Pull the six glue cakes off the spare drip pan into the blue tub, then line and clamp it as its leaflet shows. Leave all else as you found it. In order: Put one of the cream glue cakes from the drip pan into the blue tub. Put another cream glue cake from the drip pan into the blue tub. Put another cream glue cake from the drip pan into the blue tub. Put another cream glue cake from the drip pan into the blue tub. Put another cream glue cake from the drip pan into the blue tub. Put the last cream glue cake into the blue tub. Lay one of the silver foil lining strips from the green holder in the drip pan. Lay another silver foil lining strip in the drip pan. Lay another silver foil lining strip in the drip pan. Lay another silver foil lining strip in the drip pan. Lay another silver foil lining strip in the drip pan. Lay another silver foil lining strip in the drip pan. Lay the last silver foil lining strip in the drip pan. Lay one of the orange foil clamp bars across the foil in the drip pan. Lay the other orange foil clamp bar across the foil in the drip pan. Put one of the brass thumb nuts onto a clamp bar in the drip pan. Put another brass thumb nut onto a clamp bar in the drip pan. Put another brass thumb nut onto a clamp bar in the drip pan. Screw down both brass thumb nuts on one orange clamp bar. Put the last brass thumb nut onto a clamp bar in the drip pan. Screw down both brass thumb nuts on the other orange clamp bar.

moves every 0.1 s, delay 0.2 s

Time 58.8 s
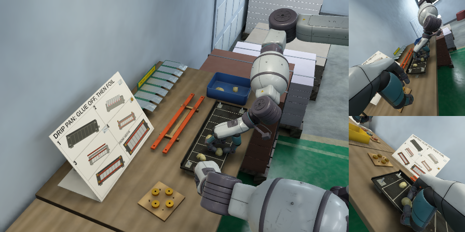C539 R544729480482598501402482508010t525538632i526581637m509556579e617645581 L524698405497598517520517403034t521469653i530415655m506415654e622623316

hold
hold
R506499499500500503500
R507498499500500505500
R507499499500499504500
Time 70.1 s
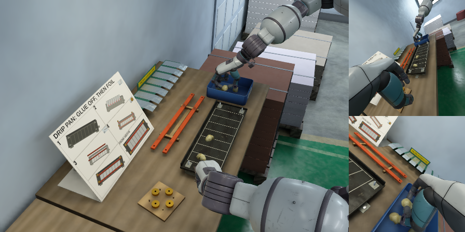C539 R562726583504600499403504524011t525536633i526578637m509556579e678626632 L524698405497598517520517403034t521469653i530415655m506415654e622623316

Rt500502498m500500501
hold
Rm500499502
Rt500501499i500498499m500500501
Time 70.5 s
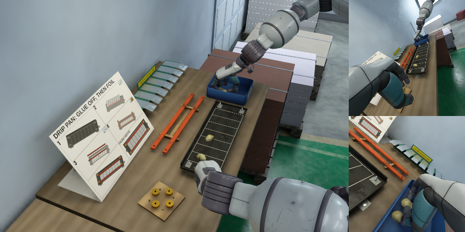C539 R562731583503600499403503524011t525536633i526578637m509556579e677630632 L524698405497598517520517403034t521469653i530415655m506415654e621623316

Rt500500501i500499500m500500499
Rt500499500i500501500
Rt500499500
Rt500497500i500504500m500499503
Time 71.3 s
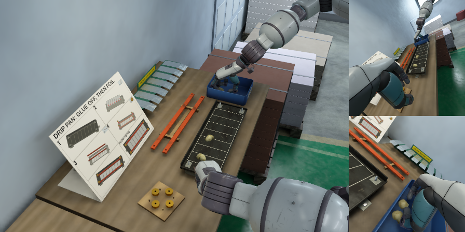C539 R562731583503600499403503524017t525531633i526582636m509555584e677630632 L524698405497598517520517403034t521469653i530415655m506415654e622623316

Ri500500499m500499505
Rm500500503
hold
hold
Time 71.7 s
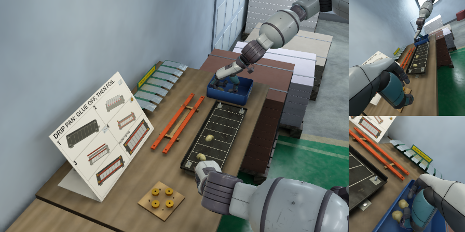C539 R562731583503600499403503524016t524533633i525584635m509554592e677630632 L524698405497598517520517403034t521469653i530415655m506415654e622623316

R500478500t500499500i500501500
R499457498500501500500e507478502
R497456489500504500500e499477499
R495471478500507499500e486486494
R491487464500511499500e471495488
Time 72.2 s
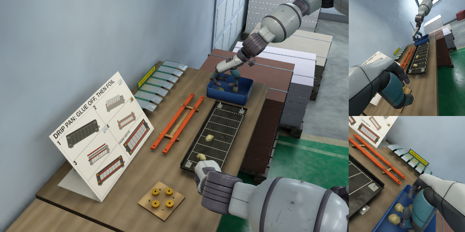C539 R561719583503600499403503525017t524532633i525585635m509555593e679626632 L524698406497598517520517403034t521469653i530415655m506415654e621623316

R487496454500515500500e456499480
R487504448501517500500e450504476
R487503447501517500500e447505471
R487501448501517500500e447504467
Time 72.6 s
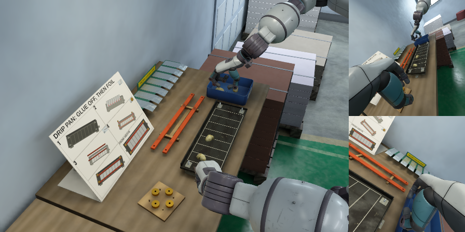C539 R558715566503600498410504543017t524532633i525585635m509555593e668622627 L524698405497599517520517403034t521469653i530415655m506415654e622624316

R489503448501517499500e448506464
R488502448501517500500e450506460
R487503448501516500500e452507457
R487503448500516500500e454509454
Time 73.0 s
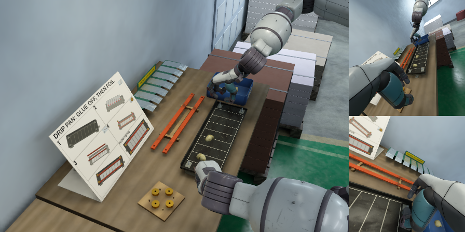C539 R552715544503600497424504564018t524532633i525585635m509555593e645625614 L524698405497599517520517403034t521469653i530415655m506415654e621623316

R488503448500517500500e457511452
R488502448501517500500e460511449
R488501448501516500500e463512447
R488503448501516500500e467513446
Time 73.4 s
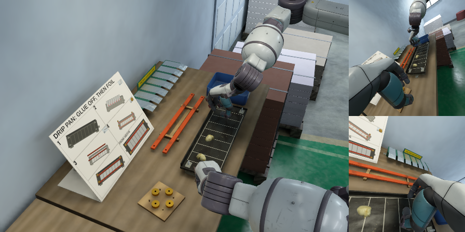C539 R547717522502600496443504582018t524532633i525585635m509555593e625629595 L524698405497599517520517403034t521469653i530415655m506415654e621624316

R490504452501516500500e472514448
R493500470500510500500e484507467
R498501490500503500500
hold
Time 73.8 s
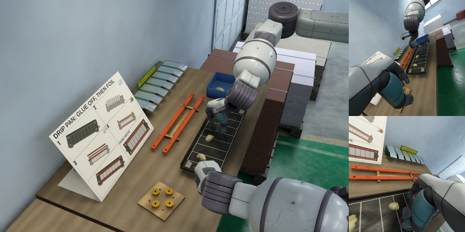C539 R542717500501600497463504593018t524532633i525585635m509555593e611634572 L524698405497599517520517403034t521469653i530415655m506415654e622623316

hold
hold
hold
hold
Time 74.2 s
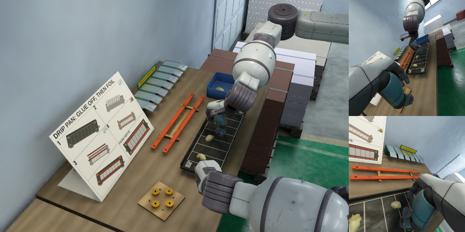C539 R542717500501600497464504593018t524532633i525585635m509555593e610635569 L524698406497599517520517403034t521469653i530415655m506415654e622623316

hold
R492511498
R484522495
R487527495
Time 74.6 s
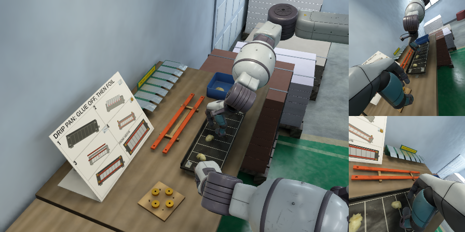C539 R541718500501600497464504593018t524532633i525585635m509555593e610635569 L524698405497598517520517403034t521469653i530415655m506415654e622623316

R494524497
R499518500e499508497
R501511501e499503499
R500505501
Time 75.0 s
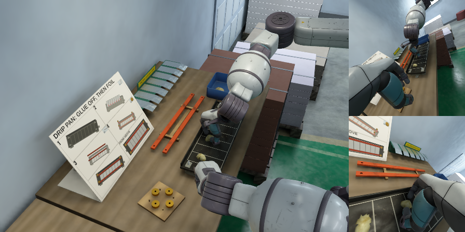C539 R536729498502600497464504593018t524532633i525585635m509555593e608642565 L524698405497598517520517403034t521469653i530415655m506415654e622623316

hold
hold
Rt500503500i500498501
Rt500505500i500497501
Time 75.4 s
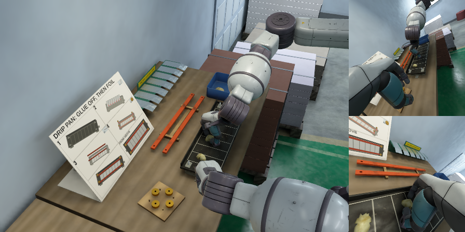C539 R537730498501600497464503593017t524532633i526583634m509555593e608642564 L524698405497598517520517403034t521469653i530415655m506415654e622623316

Ri500497501
R500504500i500496501
Rt499502500
Rt500497500i500500501
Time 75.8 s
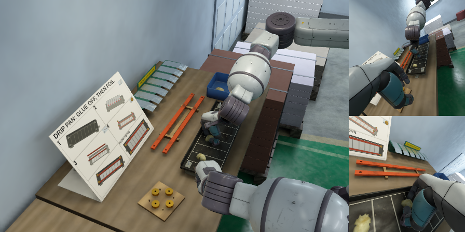C539 R536730499500600497464503593011t524536633i526580634m509555593e608642564 L524698405497598517520517403034t521469653i530415655m506415654e621623316

Rt501504498i501496499m500500499
Rt501511495i502489496m500499496
Rt502517492i503484493
Rm500500496
Rt501517492i503482492m500500496
Rm500500496
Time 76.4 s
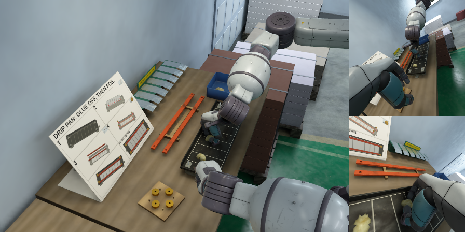C539 R536730499500600497464503593009t525537633i526580634m509554589e608642564 L524698405497598517520517403034t521469653i530415655m506415654e621623316

Rm500500496
Rt502517492m500500496
hold
R501503498501500500500t501514494i502485494m500500496
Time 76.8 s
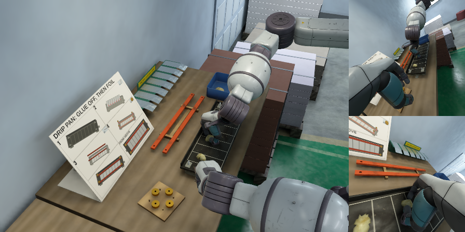C539 R536730499501600497464503593009t524537633i526580634m509554584e608642565 L524698405497598517520517403034t521469653i530415655m506415654e622623316

R502501496503500501500t501511495i502487495m500501497
R502501494505500501500t501509496i502489496
R503501493506500502500t501507497i502490496m500501498
R503500492506500502500t501506497i502490496m500501499
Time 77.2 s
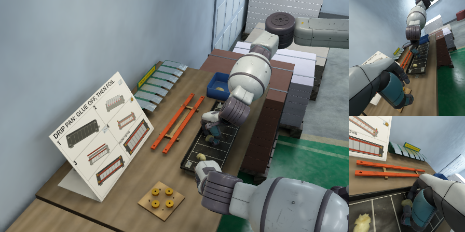C539 R536730499499600500464500593009t524538633i526580635m509555580e607642564 L524698406497599517520517403034t521469653i530415655m506415654e621623316

R503500493506500502500t500504498i501490496
R503500493504500501500t500503499
R502500494502500500500t500502500
Rt501501500i502489495
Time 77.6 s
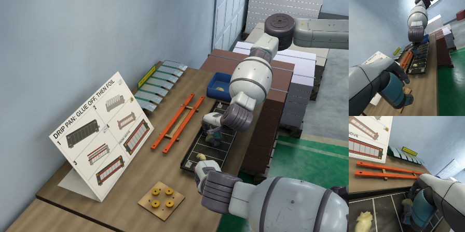C539 R537730498496600509464491593008t524540631i526582636m509556578e606641559 L524698406497599517520517403034t521469653i530415655m506415654e621623316

Rt501500500
hold
R503500495501499501500i502490495
R503499494503499501500e499504494
R503499493504500501500t500502499i501490496e499506492
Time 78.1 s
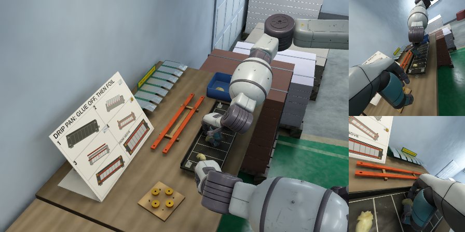C539 R537730498496599510465490593008t525540632i526582636m509556578e605641558 L524698406497599517520517403034t521469653i530415655m506415654e621623316

Ri501490496
hold
hold
hold
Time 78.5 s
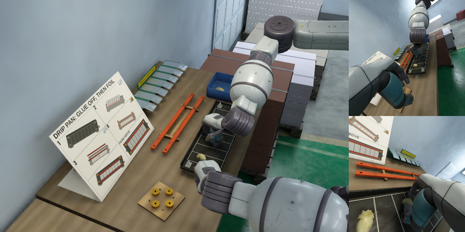C539 R537730498495599513465486592008t525541631i525583637m509556578e605643556 L524698406497599517520517403034t521469653i530415655m506415654e622623316

R503499494503500501500e498504494
R503498493505500502500e498508492
R503498493
Ri501492496
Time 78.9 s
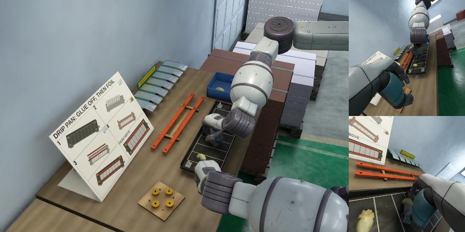C539 R537730498494599516465483592007t525542631i525583637m509556578e605643556 L524698406497599517520517403034t521469653i530415655m506415654e622623316

Ri501494497
Rt500505498
hold
R500498501e501503502
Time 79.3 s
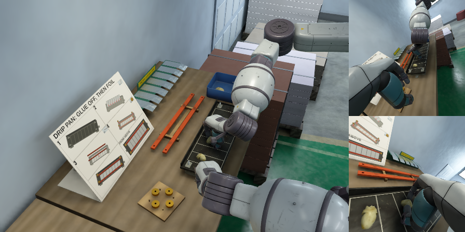C539 R538729496493598518465481592009t525538632i526580636m509556578e604645554 L524698405497598517520517404034t521469653i530415655m506415654e622623315

R500493500e502507504
R500482500t501507498i501493498e503505507
R501474502
R504472514500498500500
